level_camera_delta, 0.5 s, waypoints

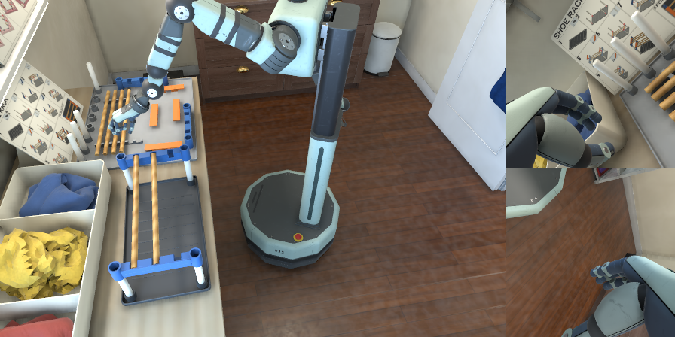R 375 1296 1514, 28 84 46, -96 25 13, 81, tips 13 -10 103, 18 89 104, 3 90 105, -11 90 102. L -445 862 963, -17 98 -8, 94 19 27, 26, tips 13 -20 105, 20 -59 106, 6 -59 105, -8 -34 55. Base. Camera 1854, 0 74 67, 100 0 0

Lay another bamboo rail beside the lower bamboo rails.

R500500500500500500500 L437575680499511512499t500500500i500500500m500500499r500500500 B500500500
